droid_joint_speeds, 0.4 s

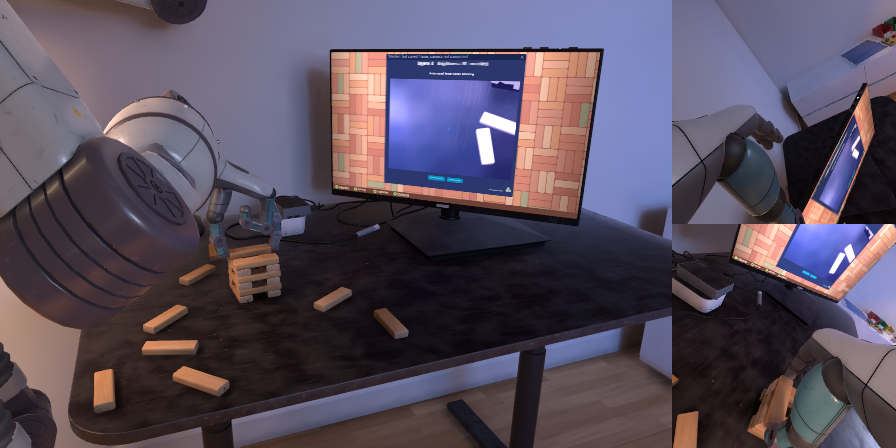R joints 32 38 -67 124 1 -89 77, 455 -65 81, 0 -1 -100, 99 -12 0, 46, tips 21 14 153, 21 105 155, 9 55 78. L joints 81 13 -38 83 32 -106 36, 814 33 599, 0 0 -100, -100 0 0, 119, tips 21 14 152, 30 -130 154, 6 -130 154. Torso joints 567. Camera 142 -918 424, 47 82 -32, 86 -50 -1

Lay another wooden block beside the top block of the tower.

[0.00, 0.00, 0.00, 0.00, 0.00, 0.00, 0.00, 0.58, 0.000, -0.010, 0.000, 0.000, 0.012, 0.000, 0.000, 0.000, 0.000, 0.00, 0.00, 0.00, 0.00, 0.00, 0.00, 0.00, 0.00, 0.000, 0.000, 0.000, 0.000, 0.000, 0.000, 0.000, 0.000, 0.000, 0.000]
